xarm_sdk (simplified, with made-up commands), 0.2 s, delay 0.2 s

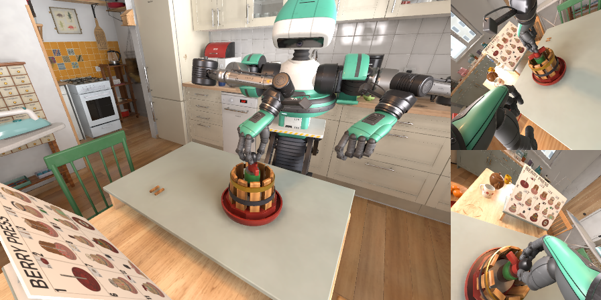R 507 -36 288, 1 -1 -100, 82 -57 1, 17, tips 16 31 124, 24 62 125, 6 64 125, -10 43 56, -22 42 51. L 427 223 298, 0 0 -100, -71 70 0, 31, tips 16 -16 107, 16 -79 108, 6 -44 74, -10 -40 66, -22 -39 60. Base. Camera 1035 132 595, -80 -39 -45, -43 90 -3
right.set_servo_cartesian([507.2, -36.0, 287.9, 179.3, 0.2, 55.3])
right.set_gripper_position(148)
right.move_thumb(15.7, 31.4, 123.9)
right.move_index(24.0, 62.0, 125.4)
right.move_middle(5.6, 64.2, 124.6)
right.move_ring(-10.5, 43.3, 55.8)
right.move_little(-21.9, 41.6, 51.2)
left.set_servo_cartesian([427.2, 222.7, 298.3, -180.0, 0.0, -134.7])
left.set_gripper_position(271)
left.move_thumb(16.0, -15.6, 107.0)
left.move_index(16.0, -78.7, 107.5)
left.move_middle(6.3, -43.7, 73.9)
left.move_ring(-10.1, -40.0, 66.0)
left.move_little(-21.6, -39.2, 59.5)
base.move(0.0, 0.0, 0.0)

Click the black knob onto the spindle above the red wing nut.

right.set_servo_cartesian([506.4, -36.8, 287.3, 179.3, 0.3, 55.3])
right.set_gripper_position(175)
right.move_thumb(15.9, 29.1, 123.9)
right.move_index(24.3, 64.0, 125.3)
right.move_middle(5.6, 65.3, 124.6)
right.move_ring(-10.7, 43.6, 55.4)
right.move_little(-21.5, 41.5, 51.3)
left.set_servo_cartesian([426.8, 222.3, 298.7, -180.0, 0.0, -134.7])
left.set_gripper_position(274)
left.move_thumb(15.9, -15.2, 107.3)
left.move_index(15.7, -78.8, 107.3)
left.move_middle(6.3, -43.7, 73.3)
left.move_ring(-10.1, -39.9, 65.9)
left.move_little(-21.1, -39.1, 59.5)
